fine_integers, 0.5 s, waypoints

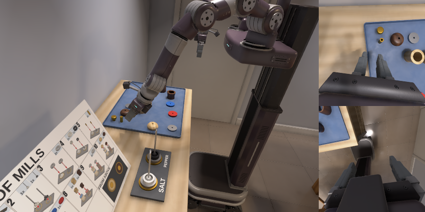R 266 -211 1064, 0 0 -100, 0 -100 0, 94. L 549 393 920, 47 -14 -87, -28 -96 1, 28. Base. Camera 347 1103 1431, 9 -85 -52, -98 -16 8
26611,-21126,106417,-31379,-17,20,9400,54889,39276,92029,29369,-4129,7698,2754,0,0,0

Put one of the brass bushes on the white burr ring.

26582,-21162,106401,-31368,-17,31,9400,60954,34759,91483,29074,-4956,7799,2755,6,-4,-4
